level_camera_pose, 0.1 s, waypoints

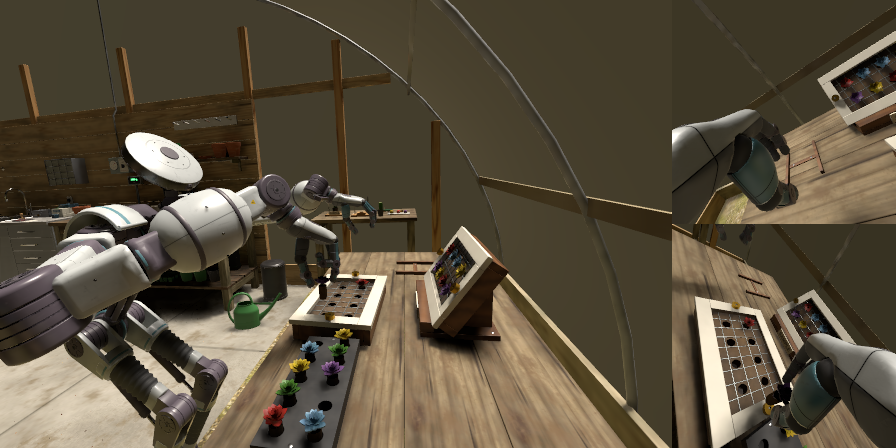R -54 280 775, 6 99 -13, 90 0 43, 24, tips 21 27 153, 22 89 155, 9 54 86. L 96 249 1266, 34 94 -2, -94 34 4, 50, tips 21 -23 154, 33 -93 154, 9 -93 154. Base. Camera 445, -1 18 98, 100 6 0
R486570444506599487590500543024t500500500i500500500m500500500 L524562566534594498406534504050t500500500i500500500m500500500 B500500500

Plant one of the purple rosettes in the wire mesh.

R489570457506599487591500541020t500503500i500497500 L524562566534594498406534505050m500499500
